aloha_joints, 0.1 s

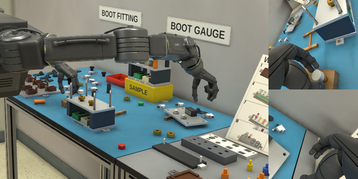R joints 100 43 -110 72 73 -52 49, 682 -300 122, 0 0 -100, 98 -19 0, 42, tips 13 12 104, 20 66 106, 5 67 106, -8 34 55, -18 33 50. L joints 104 69 -122 134 65 -38 23, 398 167 61, 0 0 -100, -63 77 0, 27, tips 13 -19 104, 20 -58 105, 5 -58 105, -8 -33 56, -18 -33 50. Torso joints 652. Base. Camera -338 -1383 549, 54 80 -27, 83 -55 4
[1.817, 1.212, -2.135, 2.346, 1.141, -0.656, 0.401, 0.33, 0.013, -0.019, 0.104, 0.020, -0.058, 0.105, 0.005, -0.058, 0.105, -0.008, -0.033, 0.056, -0.018, -0.033, 0.050, 1.745, 0.748, -1.916, 1.254, 1.281, -0.913, 0.860, 0.52, 0.013, 0.012, 0.104, 0.020, 0.066, 0.106, 0.005, 0.067, 0.106, -0.008, 0.034, 0.055, -0.018, 0.033, 0.050, 0.652, 0.000, 0.000, 0.000]

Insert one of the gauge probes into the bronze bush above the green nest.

[1.812, 1.211, -2.136, 2.345, 1.132, -0.653, 0.406, 0.24, 0.012, -0.021, 0.104, 0.020, -0.053, 0.105, 0.005, -0.053, 0.105, -0.008, -0.033, 0.055, -0.017, -0.033, 0.050, 1.745, 0.749, -1.916, 1.254, 1.281, -0.913, 0.860, 0.53, 0.013, 0.012, 0.104, 0.020, 0.067, 0.106, 0.005, 0.067, 0.105, -0.009, 0.034, 0.055, -0.018, 0.033, 0.050, 0.652, 0.000, 0.000, 0.000]
